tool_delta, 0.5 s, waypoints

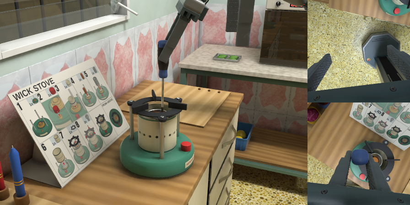R 27 234 900, -44 90 0, -1 -1 100, 33. L 169 137 710, 0 100 0, 6 0 100, 128. Base. Camera 1455, 0 38 92, 100 0 0

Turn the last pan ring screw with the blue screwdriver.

R496500508500500499493 L500500500 B500500500
